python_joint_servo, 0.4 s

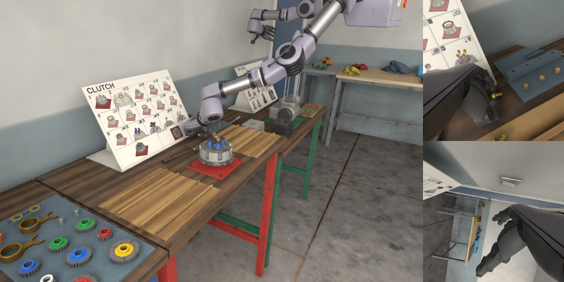R joints 71 -4 17 104 97 -152, 642 -365 338, -59 -67 -45, 68 -71 16, 96, tips 15 -12 123, 26 105 124, 5 106 125, -16 106 122, -40 102 103. L joints 12 40 45 95 -42 -51, 453 555 1, 15 -32 -94, -99 -9 -13, 8, tips 16 -30 108, 22 -62 109, 5 -43 74, -11 -40 66, -27 -38 59. Torso joints 599. Base. Camera -350 1404 492, 60 -70 -40, -75 -66 2
right.servo_j([1.247, -0.068, 0.295, 1.816, 1.686, -2.654])
right.gripper.move(0.096)
right.move_thumb(0.015, -0.012, 0.123)
right.move_index(0.026, 0.105, 0.124)
right.move_middle(0.005, 0.106, 0.125)
right.move_ring(-0.016, 0.106, 0.122)
right.move_little(-0.040, 0.102, 0.103)
left.servo_j([0.209, 0.696, 0.783, 1.654, -0.734, -0.893])
left.gripper.move(0.008)
left.move_thumb(0.016, -0.030, 0.108)
left.move_index(0.022, -0.062, 0.109)
left.move_middle(0.005, -0.043, 0.074)
left.move_ring(-0.011, -0.040, 0.066)
left.move_little(-0.027, -0.038, 0.059)
torso.move(0.599)
base.move(0.000, 0.000, 0.000)

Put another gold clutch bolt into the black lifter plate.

right.servo_j([1.248, -0.068, 0.294, 1.816, 1.686, -2.654])
left.servo_j([0.211, 0.695, 0.781, 1.651, -0.735, -0.891])
left.gripper.move(0.000)
left.move_thumb(0.016, -0.035, 0.108)
left.move_index(0.022, -0.056, 0.109)
base.move(0.000, 0.000, -0.001)
